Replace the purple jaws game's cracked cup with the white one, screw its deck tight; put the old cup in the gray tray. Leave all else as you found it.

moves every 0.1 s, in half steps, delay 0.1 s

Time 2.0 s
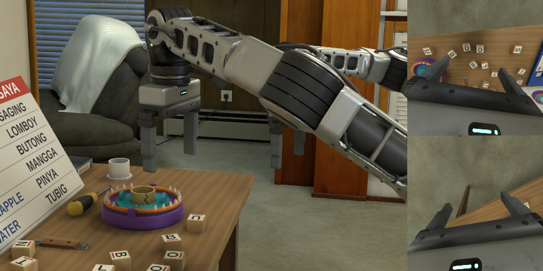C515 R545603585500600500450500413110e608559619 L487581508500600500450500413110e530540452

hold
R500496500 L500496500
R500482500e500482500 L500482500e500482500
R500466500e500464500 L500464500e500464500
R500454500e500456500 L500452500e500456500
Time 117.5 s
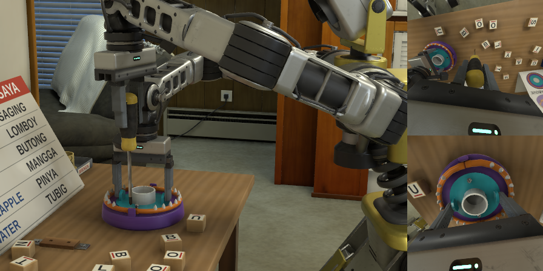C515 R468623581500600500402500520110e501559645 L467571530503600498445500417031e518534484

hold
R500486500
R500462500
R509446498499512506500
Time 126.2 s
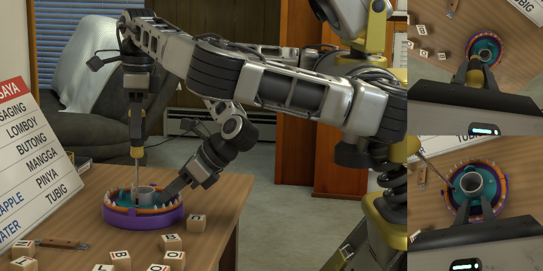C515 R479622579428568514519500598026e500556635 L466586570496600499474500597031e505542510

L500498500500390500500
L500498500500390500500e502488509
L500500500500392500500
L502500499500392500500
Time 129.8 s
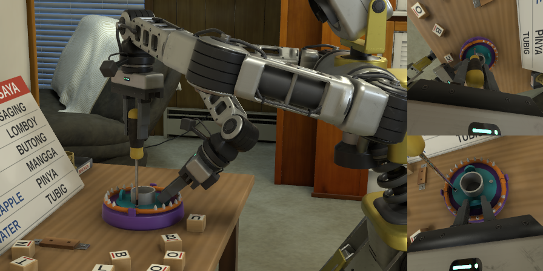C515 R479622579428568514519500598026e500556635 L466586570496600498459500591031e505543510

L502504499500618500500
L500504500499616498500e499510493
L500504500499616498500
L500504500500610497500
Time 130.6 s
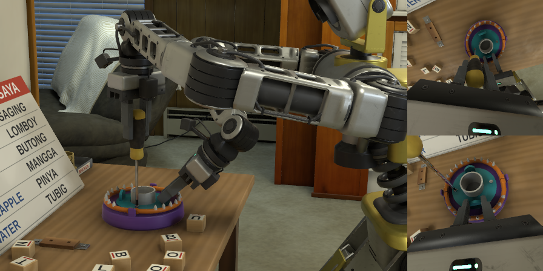C515 R479622579428568514519500598026e500556635 L466586570496600502569501572031e504546508

L499500498502486499500
L499496498502468499500e503488500
L500496500500436500500
L500496500499406498500
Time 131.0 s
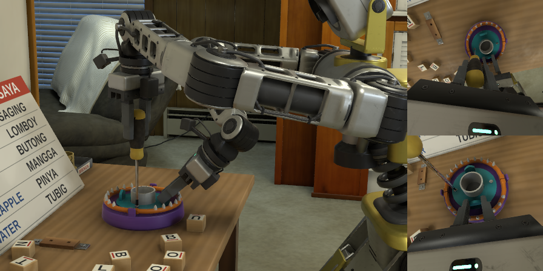C515 R479622579428568514519500598026e500556635 L466586570496600502548500588031e505545508

L500498500499394498500
L500498500500390500500e502486506
L500500500498390501500
L500500500500392500500
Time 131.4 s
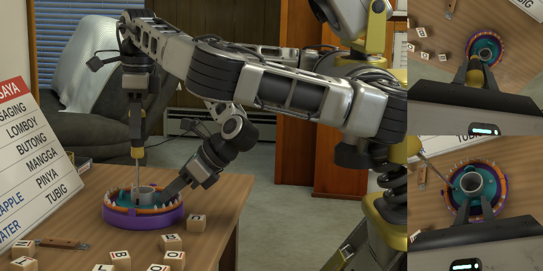C515 R479622579428568514519500598026e500556635 L466586570496600498468500595031e505542510

L500500500500392500500e504488505
L499500498500390500500
L500500500500390500500
L500500500500392500500e502490506
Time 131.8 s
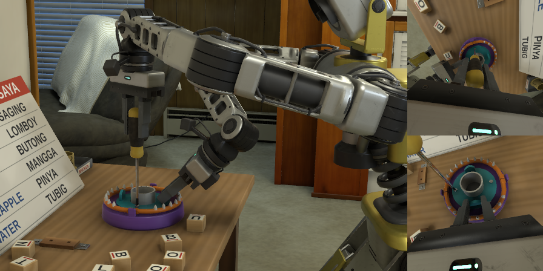C515 R479622579428568514519500598026e500556635 L466586570498600497413500549031e505541511

L500500500500392500500
L500500500500390500500
L500500500500390500500e504490502
L500498500500392500500
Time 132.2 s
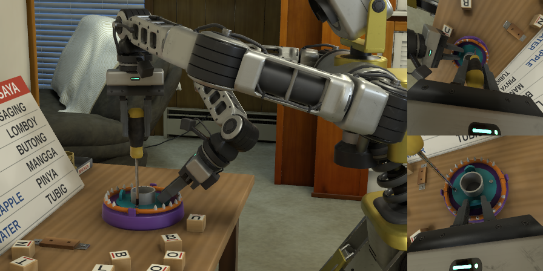C515 R479622579428568514519500598026e500555635 L466586570501600496405500469031e506539512

L500498500500392500500
L500500500500390500500e504488499
L500500500500390500500
L500500500500392500500e506486495
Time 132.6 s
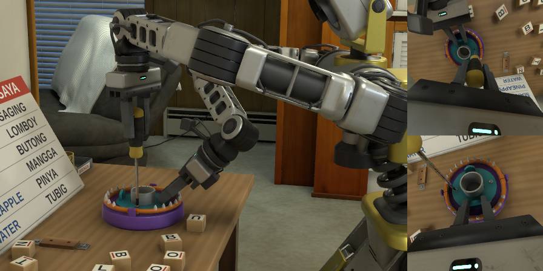C515 R479622579428568514519500598026e500555635 L466586570503600499469500405031e506536512

L500500500502392499500
L500500500500392500500
L500500500500390500500e507482496
L500500500500396500500
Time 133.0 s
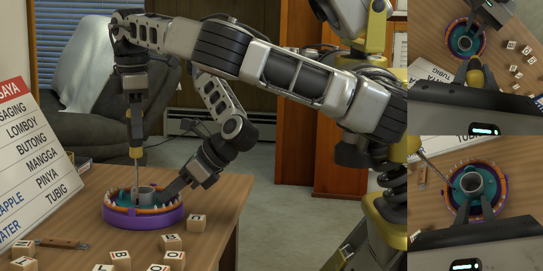C515 R479622579428568514519500598026e500555635 L466586570503600502549500413031e508533511

L500504500500424500500
L500506500500464500500
L500506500500528500500
L500504500499586498500e495514504
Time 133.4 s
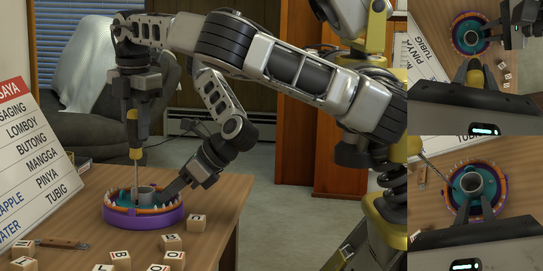C515 R479622579428568514519500598026e500555635 L466586570502600503574501432031e508533510

L500504500499612498500
L500504500499618498500e492516509
L500504500500618497500
L502504499502618499500
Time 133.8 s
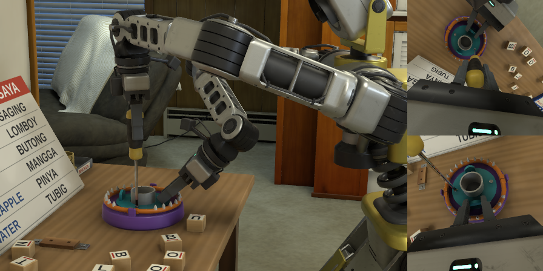C515 R479622579428568514519500598026e500556635 L466586570503600500500500400031e506536512

L502504499500618500500e496512501
L500504500499618498500
L500504500499618498500e495510504
L500504500499618498500
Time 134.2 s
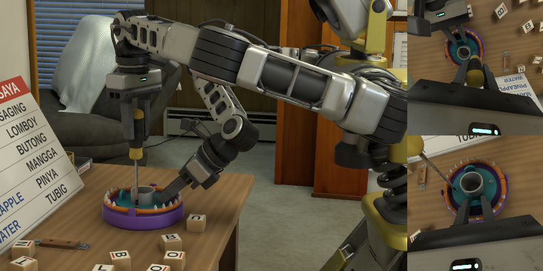C515 R479622579428568514519500598026e500555635 L466586570502600497416500445031e506538512

L500504500500618497500
L500504500500618497500e497510497
L500504500500618500500
L500504500500618500500
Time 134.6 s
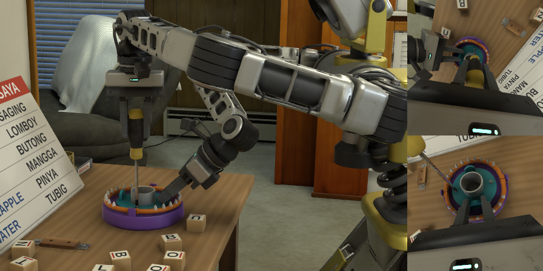C515 R479622579428568514519500598026e500555635 L466586570498600496405499530031e505540511

L500504500499618498500e498510494
L500504500499616498500
L500504500499616498500
L500504500500618497500e499510493
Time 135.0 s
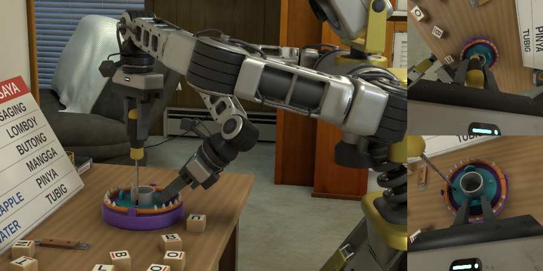C515 R479622579428568514519500598026e500555635 L466586570496600498453500588031e505543510

L500504500500618497500
L500504500500618500500
L500504500500618500500e498512494
L500504500499608498500
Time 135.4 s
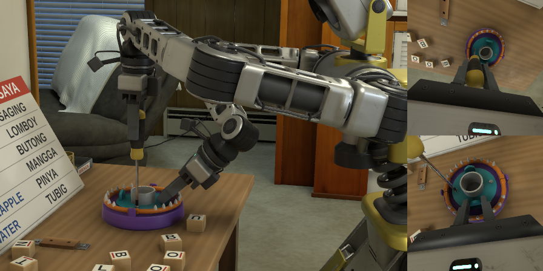C515 R479622579428568514519500598026e500556635 L466586570496600502549500587031e504545508

L500504500499568498500
hold
hold
hold
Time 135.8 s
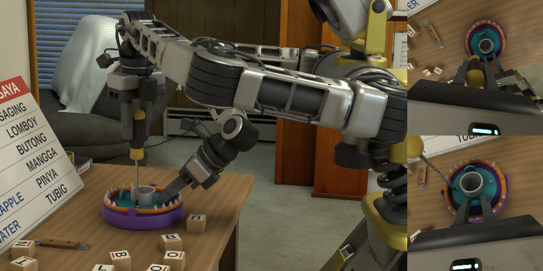C515 R479622579428568514519500598026e500556635 L466587570497600503572501569031e504546508

L500500500502488499500
L500496500502468499500
L500496500500436500500e501488504
L500496500500408500500
